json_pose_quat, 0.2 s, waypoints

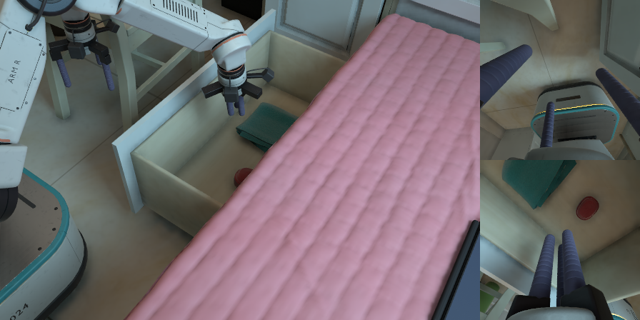R 671 -373 343, 18 1 -98, 0 -100 -1, 17. L 513 -16 384, 0 0 -100, 0 -100 0, 116. Camera -45 -853 1179, 53 35 -77, 57 -82 2
{"right": {"position": [0.671, -0.373, 0.343], "rotation": [0.005, -0.996, 0.000, -0.092], "gripper": 0.017}, "left": {"position": [0.513, -0.016, 0.384], "rotation": [0.001, -1.000, 0.000, 0.001], "gripper": 0.116}}

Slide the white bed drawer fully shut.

{"right": {"position": [0.686, -0.346, 0.383], "rotation": [0.033, -0.995, -0.002, -0.090], "gripper": 0.000}, "left": {"rotation": [0.000, -1.000, 0.000, 0.000]}}
